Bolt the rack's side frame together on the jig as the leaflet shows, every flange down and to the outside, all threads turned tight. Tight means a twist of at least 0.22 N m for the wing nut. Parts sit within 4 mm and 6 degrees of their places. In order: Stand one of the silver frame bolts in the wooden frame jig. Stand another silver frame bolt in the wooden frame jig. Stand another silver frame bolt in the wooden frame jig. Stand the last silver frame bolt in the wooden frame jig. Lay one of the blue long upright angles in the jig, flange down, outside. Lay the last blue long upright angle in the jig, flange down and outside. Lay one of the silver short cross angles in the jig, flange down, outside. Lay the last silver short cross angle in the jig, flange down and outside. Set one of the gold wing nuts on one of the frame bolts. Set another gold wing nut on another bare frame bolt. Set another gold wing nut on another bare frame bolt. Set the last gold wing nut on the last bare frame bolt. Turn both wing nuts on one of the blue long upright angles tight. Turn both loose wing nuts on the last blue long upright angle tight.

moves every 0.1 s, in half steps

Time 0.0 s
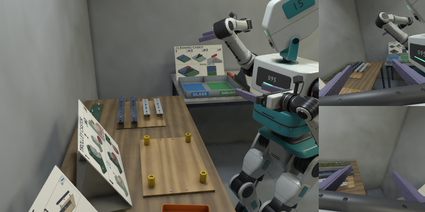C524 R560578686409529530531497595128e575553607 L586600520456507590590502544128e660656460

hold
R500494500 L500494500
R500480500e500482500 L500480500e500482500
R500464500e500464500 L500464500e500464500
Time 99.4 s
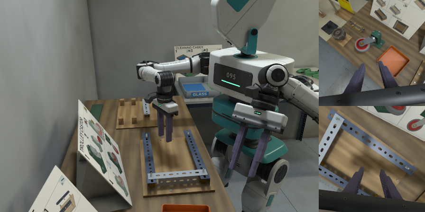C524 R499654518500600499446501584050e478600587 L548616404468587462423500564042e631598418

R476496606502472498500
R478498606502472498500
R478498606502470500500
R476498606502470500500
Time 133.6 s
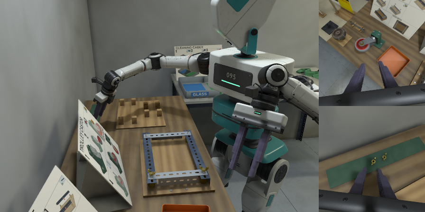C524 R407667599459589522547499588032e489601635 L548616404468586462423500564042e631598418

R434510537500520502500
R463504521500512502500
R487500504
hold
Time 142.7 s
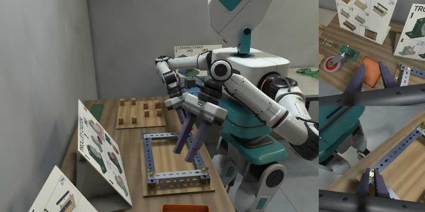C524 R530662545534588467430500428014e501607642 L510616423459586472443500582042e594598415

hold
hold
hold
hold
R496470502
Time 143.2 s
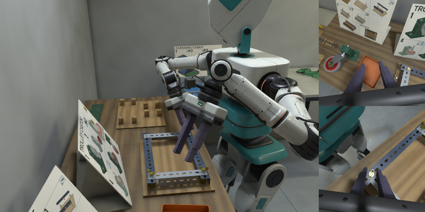C524 R530662545534588467430500428030e501607642 L510616423459586472443500582042e594598415

R489444505500504500503
R460450517500524500500
R429470531498544498500
R410484539496556498500
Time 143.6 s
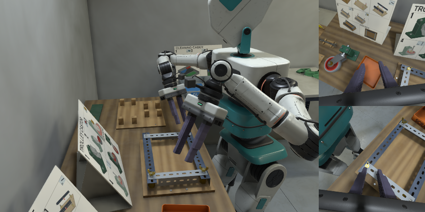C524 R519652549526588459416500446033e505602649 L510616423459586472443500582042e595598415

R405492544498560498500
R401496544498560498500
R401498544498560500500
R399500547498558500500
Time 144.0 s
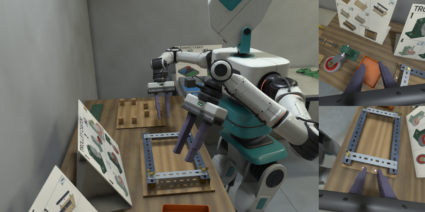C524 R497651559506587450401500489033e516599663 L510616423459586472443500582042e595598415

R399502549498558500500
R399504549498560502500
R399506551498560502500
R399508551498560502500
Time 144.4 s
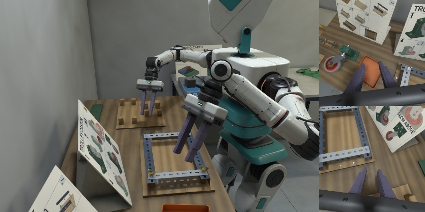C524 R475652570483586451406500533033e523598668 L510616423459586472443500582042e595598415

R399508551498560502500
R400510553496560502500
R402512554498560502500e494496497
R402512554498560504500
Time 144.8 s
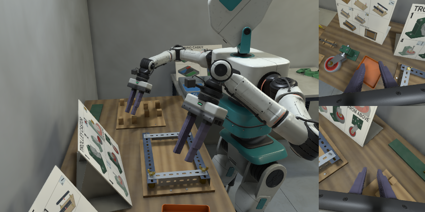C524 R453654582462585462430501571033e523598668 L510615423459586472443500582042e594598415

R400512555499560504500
R404516556500560504500
R404516556500560504500
R404518556500560504500
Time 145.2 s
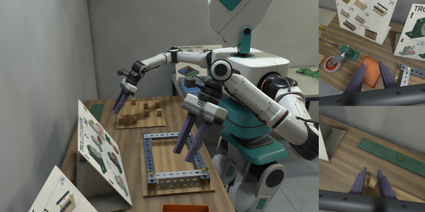C524 R432658594448583482468500595033e518600664 L510616423459586472443500582042e594598415

R404522558500558504500
R408524556500554504500
R412524553500552504500
R416524553502556504500e452510437
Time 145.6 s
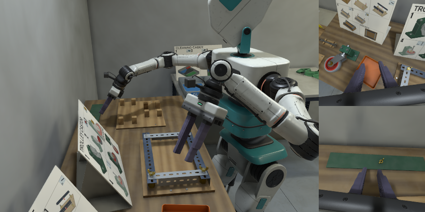C524 R412663606444583505509501600033e508604654 L510616423459586472443500582042e594598415

R421524550502558504500
R427522545502552504500
R438522540502544504500
R464512522502526504500
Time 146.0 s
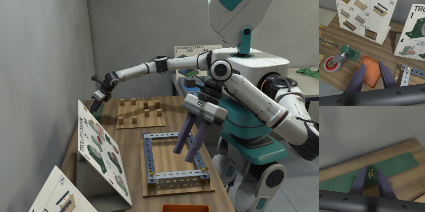C524 R397668616448581526544500590033e498606637 L510616423459586472443500582042e594598415

R489504505
hold
R500500498500500500500
hold
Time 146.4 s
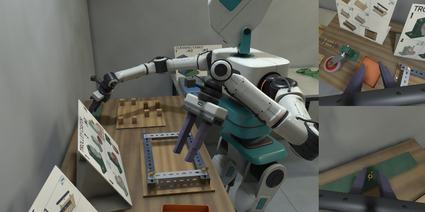C524 R397668616448581527545500589033e497607635 L510616423459586472443500582042e594598415

hold
hold
hold
R500514498
R500528498
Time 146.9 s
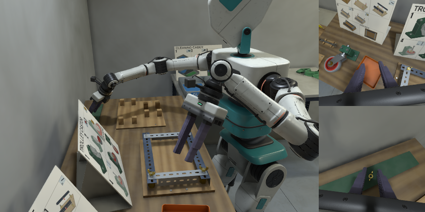C524 R396670616448581527545500589033e497607634 L510616423459586472443500582042e594598415

R500534500
R500530500
R500520500
R500512500
